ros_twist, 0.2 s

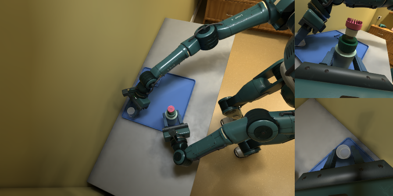R 747 -136 35, 58 25 -77, 38 -92 -1, 44. L 569 -53 63, -8 -97 -22, -100 8 0, 52. Base. Camera 648 237 886, 0 -44 -90, -96 26 -13

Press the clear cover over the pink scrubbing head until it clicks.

right_twist: {linear: {x: 0.000, y: 0.000, z: 0.000}, angular: {x: 0.00, y: 0.00, z: 0.00}}
right_gripper: {position: 0.028}
left_twist: {linear: {x: 0.000, y: 0.000, z: 0.000}, angular: {x: 0.00, y: 0.00, z: 0.00}}
left_gripper: {position: 0.042}
cmd_vel: {linear: {x: 0.000, y: 0.000}, angular: {z: 0.00}}
